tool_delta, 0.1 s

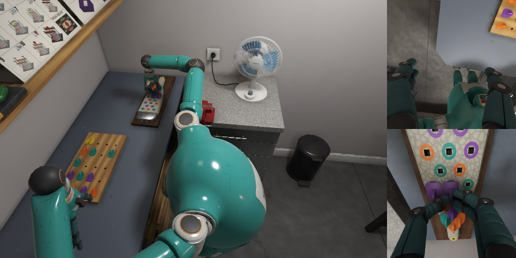R -266 927 1195, 0 99 11, -99 -1 15, 3, tips 0 -11 145, 12 10 146, -12 9 146. L -353 720 298, 0 100 0, -2 0 100, 126, tips 0 75 145, 12 -74 147, -12 -74 147. Base. Camera 1002, -1 73 69, 100 2 0

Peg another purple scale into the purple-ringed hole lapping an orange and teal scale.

R500500501500500500508t500496500i500504500m500504500 L500500500
